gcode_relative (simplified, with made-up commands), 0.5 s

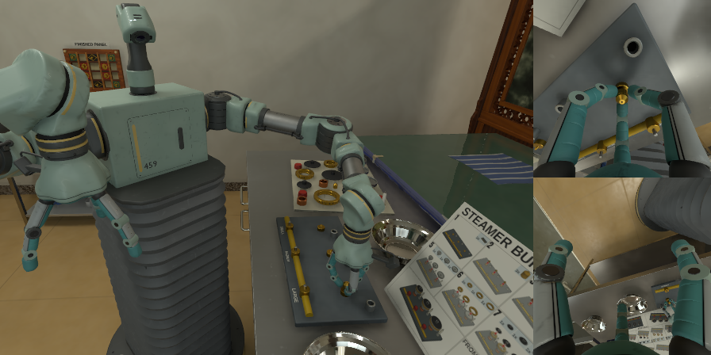R 367 -265 317, 0 0 -100, 0 100 0, 142, tips 0 -82 147, 71 41 147, -71 41 147. L 578 209 50, 1 0 -100, 69 -73 1, 18, tips 0 18 146, 14 -8 146, -15 -8 146. Base. Camera 853 -349 641, -64 62 -45, 69 72 2

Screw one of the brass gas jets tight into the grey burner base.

T2 G91 G1 X0.2 Y-0.1 Z0.5 A-0.5 B0.2 C62.2 S20.2
T2 M100 (index) 1.2 -1.0 0.1
T2 M100 (middle) -1.8 -1.3 0.2
